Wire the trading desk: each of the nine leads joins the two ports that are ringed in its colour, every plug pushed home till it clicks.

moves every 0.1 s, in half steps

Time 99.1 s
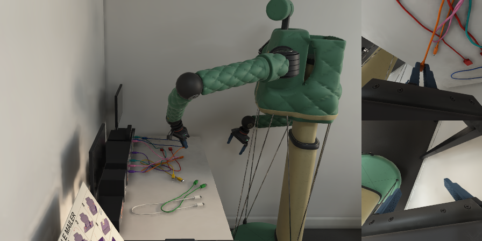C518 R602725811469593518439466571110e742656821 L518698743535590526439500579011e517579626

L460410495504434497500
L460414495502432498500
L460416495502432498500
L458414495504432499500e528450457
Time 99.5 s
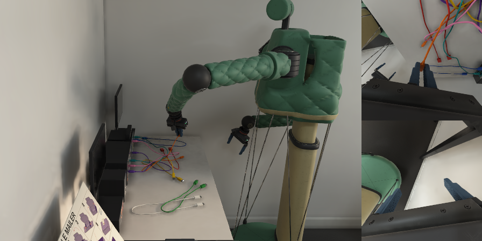C518 R602725811469593519439466571110e742656821 L508677741516588544406500534011e524568613

L459414493504432499500e527446459
L457412493504430499500e527450465
L459414491504430501500
L457412489502430500500
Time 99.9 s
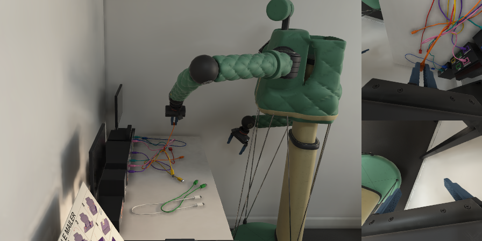C518 R602725811469593518439466571110e742657821 L498659739491587549402500482011e530557604

L457408489504430501500
L459406489504432501500
L455396486504430502500e516482482
L457388487504430502500e506470497
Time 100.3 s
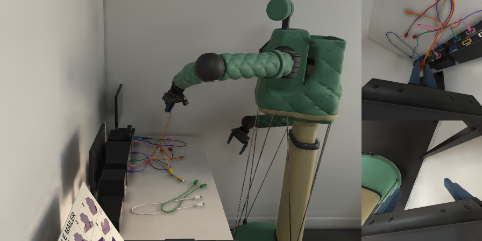C518 R602724811469593519439466571110e742656821 L488638736467585541423500437011e535554598

L461382487503432504500e502466502
L465378490501436504500e495460511
L469376490501446504500e494452513
L473372491501450504500e494442515
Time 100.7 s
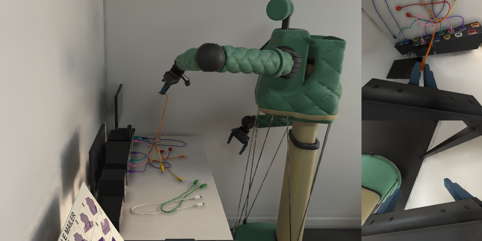C518 R602725811469593518439466571110e742656821 L480612733450583524457500410011e535544599

L479378493501458504500e494442519
L480374496501462506500e496438520
L486374496501470504500e499440520
L490374499499476504500e502440518
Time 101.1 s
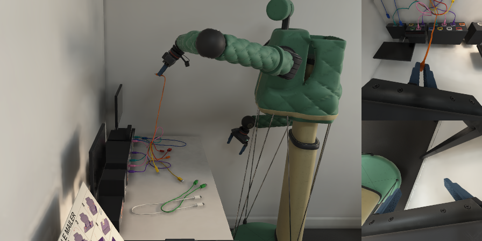C518 R602725811469593519439466571110e742656821 L476586731443581511482501402011e535531603

L490372501499478506500e504436519
L492374503499480506500e503442521
L494372503499482506500e505442521
L494376499499482504500e508442519
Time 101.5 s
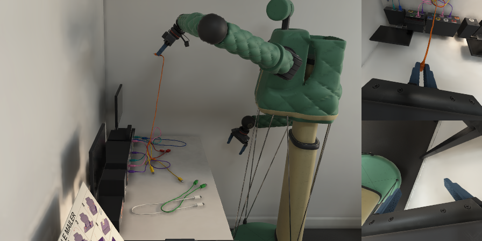C518 R602725811469593519439466571110e742657821 L474559731438579502496500400011e536518608

L492420483500482500500
L493478463501484496500
L492540453501490492500
L496588451499496490500e506548467
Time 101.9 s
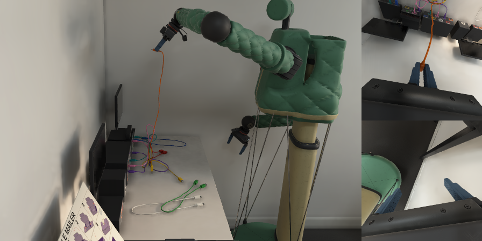C518 R602725811469593518439466571110e742656821 L472559723442581497506501400011e538516605

L498614453499498490500e506554467
L500616456501500490500e510558465
L499612460501500492500e510560467
L495610459501500494500e510560469
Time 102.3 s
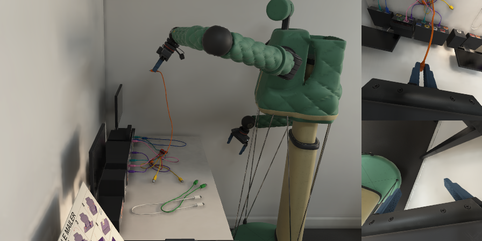C518 R602725811469593519439466571110e742657821 L470584713447585497507500400011e541528598

L491610457501500496500e512558471
L490608454501500496500e514556471
L488608452e516556472
L488608454500500498500e513556477
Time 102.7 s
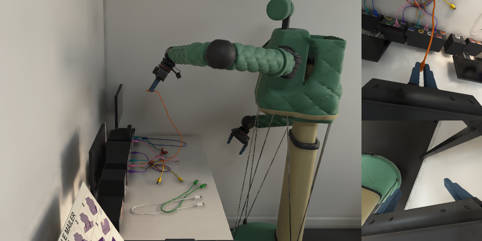C518 R602725811469593519439466571110e742656821 L468606704449586497507501400011e544540591

L488610454499500496500e510554481
L487608456e510548483
L488610454500500498500e512548483
L488610454500500498500e512544483
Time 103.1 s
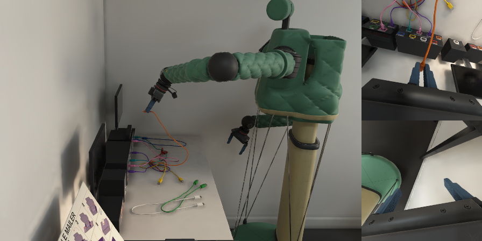C518 R602725811469593519439466571110e742656821 L464634692452588497507500400011e546551587

L488604454500500498500e509546489
Re496510498 L488606454500500498500e507544493
L488608454500500498500e503542494
L487606456500500498500e500538500
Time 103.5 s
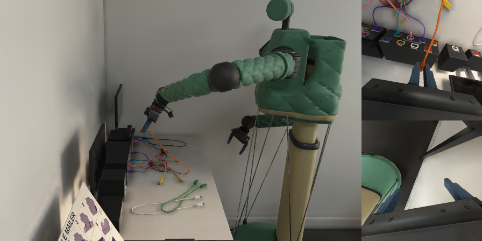C518 R602724811469593519439466571110e742657821 L460658681454588497507500400011e548560585

L488610454501500496500e498544504
L488606454e500544502
L488606454500500498500e493542509
L488606454e493542509
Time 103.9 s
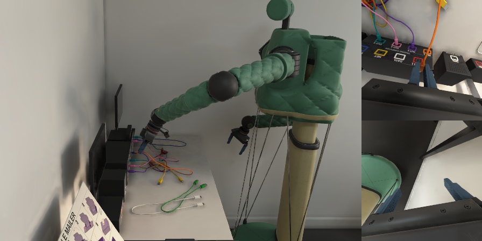C518 R602725811469593519439466571110e742656821 L457683671456590497507500400011e548569586

L491584463500500498500e493534509
L493562473
L498532488
L501510496
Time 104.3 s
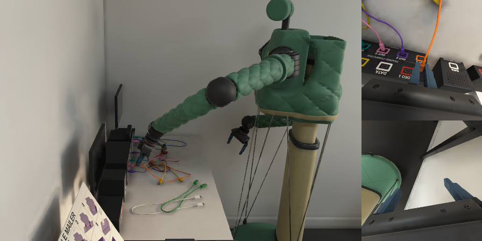C518 R602725811469593519439466571110e742657821 L455695666456590498507501400011e547575587

hold
hold
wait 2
L502496502
L501494504
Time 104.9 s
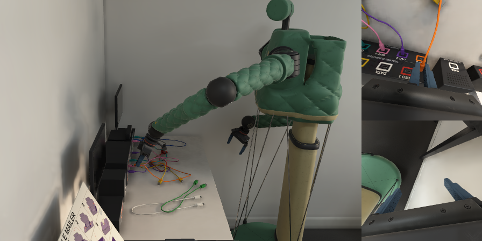C518 R602725811469593519439466571110e742657821 L455695666456590498507501400011e547575588

hold
hold
hold
L502524500
L498552500498500504500
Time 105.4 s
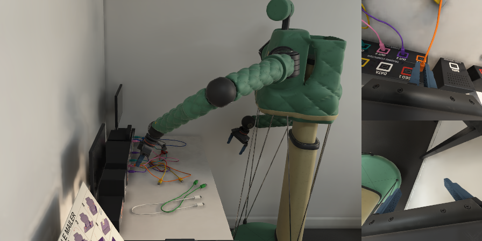C518 R602725811469593519439466571110e742657821 L455697666457590498507501400011e546576588

L496570501e481542526
L494572501499500504500e478542529
L484552500499500504500e481532526
L476524497e483518520
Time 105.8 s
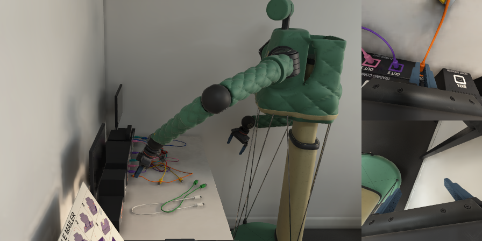C518 R602725811469593519439466571110e742656821 L453711666454589497507500400011e543584593

L478504499e484508518
L482498502e486502514
L484496500
L482496500
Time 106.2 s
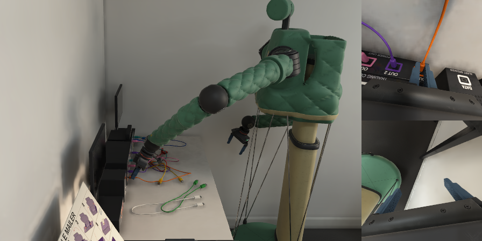C518 R602725811469593519439466571110e742656821 L449713665454589497507500400011e540585595

L480496499500500502500
L478496499
L478496499
L486496500
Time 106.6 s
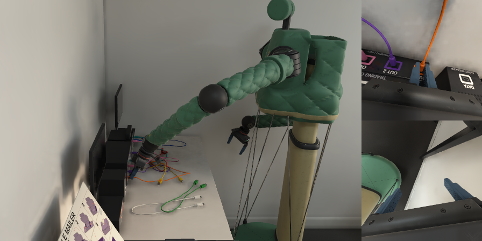C518 R602725811469593519439466571110e742657821 L447713665455589497507500400011e539585596

L496496501
L504496502
L506496503
hold
